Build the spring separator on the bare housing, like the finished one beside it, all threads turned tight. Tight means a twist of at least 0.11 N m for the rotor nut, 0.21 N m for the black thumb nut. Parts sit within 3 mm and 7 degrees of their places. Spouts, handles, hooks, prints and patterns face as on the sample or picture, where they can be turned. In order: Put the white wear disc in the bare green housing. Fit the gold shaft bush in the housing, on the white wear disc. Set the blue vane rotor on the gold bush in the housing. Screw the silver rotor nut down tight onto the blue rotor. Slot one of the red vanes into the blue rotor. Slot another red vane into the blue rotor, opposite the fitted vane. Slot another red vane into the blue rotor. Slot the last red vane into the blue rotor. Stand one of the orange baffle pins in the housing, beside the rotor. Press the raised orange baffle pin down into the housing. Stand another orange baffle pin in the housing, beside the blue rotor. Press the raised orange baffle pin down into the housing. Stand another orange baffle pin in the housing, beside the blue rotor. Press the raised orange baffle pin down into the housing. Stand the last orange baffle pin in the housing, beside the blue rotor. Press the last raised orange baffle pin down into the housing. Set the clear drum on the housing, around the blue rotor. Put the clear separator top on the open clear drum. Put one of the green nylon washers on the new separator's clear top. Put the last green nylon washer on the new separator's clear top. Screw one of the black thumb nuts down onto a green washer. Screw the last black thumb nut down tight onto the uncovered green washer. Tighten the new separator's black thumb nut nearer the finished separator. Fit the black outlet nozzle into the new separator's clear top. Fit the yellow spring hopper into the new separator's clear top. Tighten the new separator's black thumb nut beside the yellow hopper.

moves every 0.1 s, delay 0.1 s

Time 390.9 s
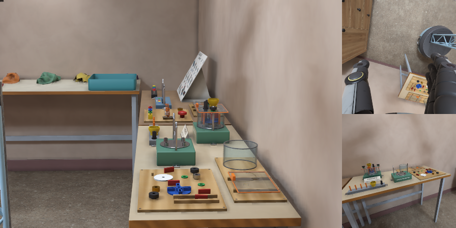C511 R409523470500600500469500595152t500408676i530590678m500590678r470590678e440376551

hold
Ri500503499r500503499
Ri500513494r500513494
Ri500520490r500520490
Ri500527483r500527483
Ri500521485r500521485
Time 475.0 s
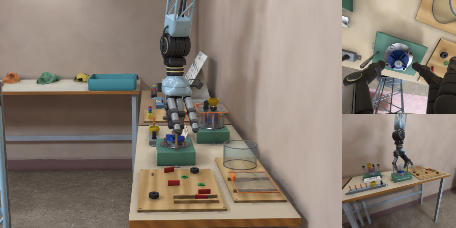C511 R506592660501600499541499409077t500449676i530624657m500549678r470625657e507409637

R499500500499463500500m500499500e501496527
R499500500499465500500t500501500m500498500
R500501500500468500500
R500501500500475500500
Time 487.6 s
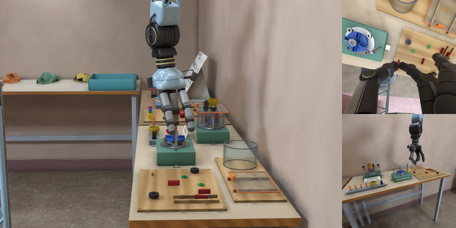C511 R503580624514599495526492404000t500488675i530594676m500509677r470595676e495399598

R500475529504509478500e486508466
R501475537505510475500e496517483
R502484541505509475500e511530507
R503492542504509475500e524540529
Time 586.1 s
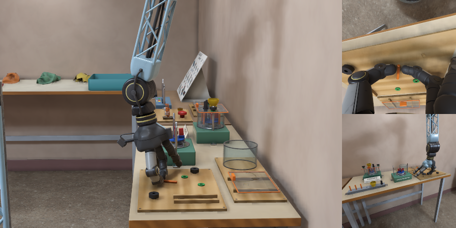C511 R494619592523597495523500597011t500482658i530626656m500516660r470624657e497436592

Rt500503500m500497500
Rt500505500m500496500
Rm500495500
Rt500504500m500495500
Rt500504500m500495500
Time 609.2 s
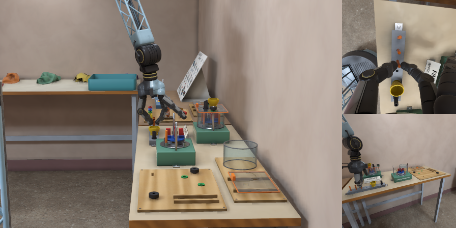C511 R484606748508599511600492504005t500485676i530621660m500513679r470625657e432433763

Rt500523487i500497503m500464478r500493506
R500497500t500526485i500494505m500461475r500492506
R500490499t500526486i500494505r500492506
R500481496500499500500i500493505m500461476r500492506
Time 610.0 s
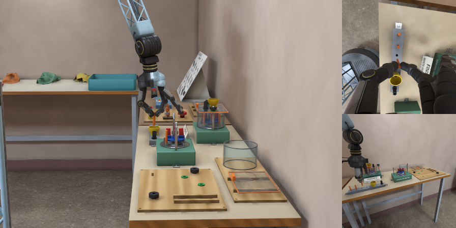C511 R485594741508599512599491509001t500487675i530609670m500511677r470607670e431423763

R511476438500489500500r500492504
R511480436500489500500r500493504
R511483435500488499500r500494503e520515492
R511484434500488499500e524517490
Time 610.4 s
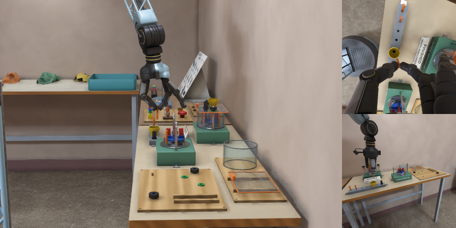C511 R489584716507599513596490525001t500487675i530608670m500511677r470598675e437425761

R511484434500489500500e529517487
R511486435500489500500e533520483
R511491434500489499500e536524480
R510501437500489499500e536532478
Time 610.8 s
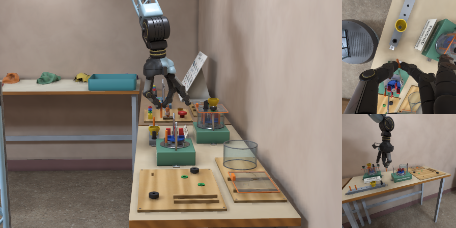C511 R493578689506599515591489541001t500487675i530608670m500511677r470595676e450434754

R510515444500490500500e537540473
R507526459500491500500e528542476
R504530477500494500500e515535485
R501522493500497499500
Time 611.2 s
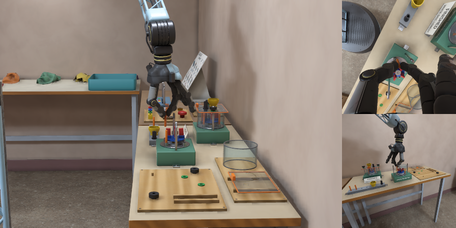C511 R497585668504599516584488553001t500487675i530608670m500511677r470595676e462449745

R500511499
R500502500
hold
hold
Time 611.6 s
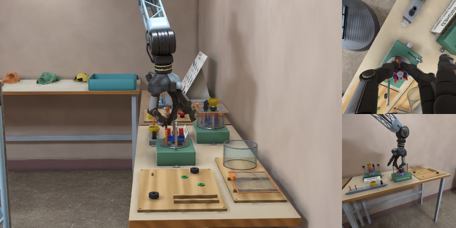C511 R497589667504599516583487554001t500487675i530608670m500511677r470595676e462452744

R499502500
R499504499
R499504499
R500503500
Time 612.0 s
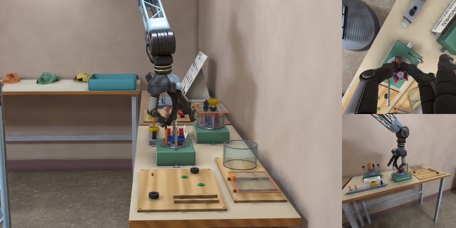C511 R497590667504599516583487554001t500487675i530608670m500511677r470595676e462453744

R500501500
hold
hold
R500500500
R499501500
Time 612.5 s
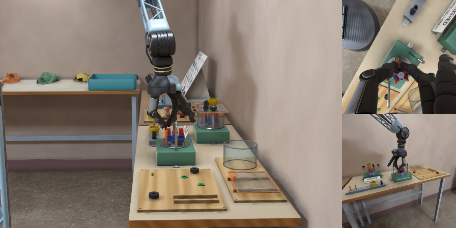C511 R496590667505599516583487554001t500487675i530608670m500511677r470595676e462453744

R499502500
R500502500
R500503500
R500504500
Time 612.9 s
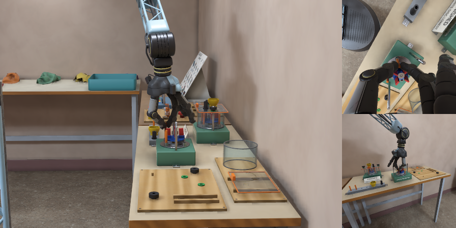C511 R496591667504599516583487554001t500487675i530608670m500511677r470595676e462454744

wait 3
Rt500513495m500478490
Rt500499500m500499500
Rm500501500
hold
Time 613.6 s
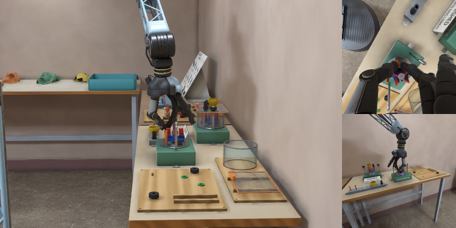C511 R496592667505599516583487554005t500485675i530608670m500513678r470595676e462454744

Rt500500499m500500499
Rt500499499
Rt500496500m500502500
Rt500496500m500503500
hold
Ri500507495r500512494
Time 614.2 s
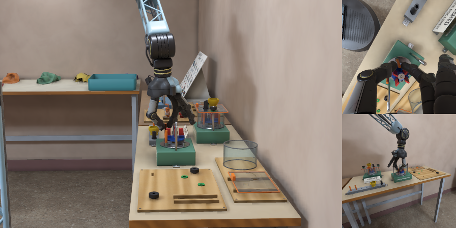C511 R496592667505599516583487554011t500482675i530608670m500516678r470595676e462454744

R499496500501500498500t500499501i500511491m500501500r500518490
R498490500504501494500t500499501i500510492r500518489
R494488498508501489500t500499501i500509493r500515490
R490490494511502485500i500508493r500512490e506513493
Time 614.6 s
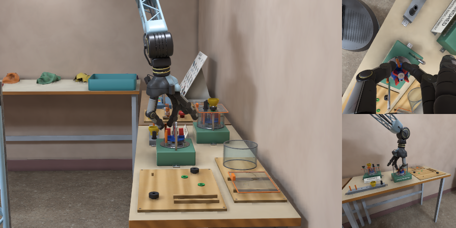C511 R496589667510598520583481553014t500480675i530615666m500517678r470613666e462454743

R489495493510502485500i500509493r500509493
R491500494508501488500i500505496
R495502497505501493500i500505496r500503498
R498503498i500503497
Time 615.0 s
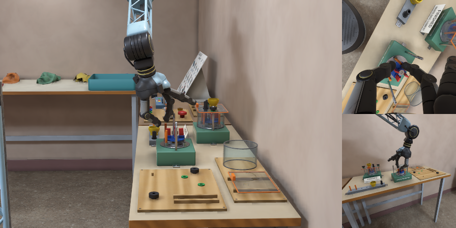C511 R492588665528591531578459547014t500480676i530622659m500517678r470624657e464461740

R499505499501500499500
R499508499i500502498r500501499
R499510498i500504496
R500511498
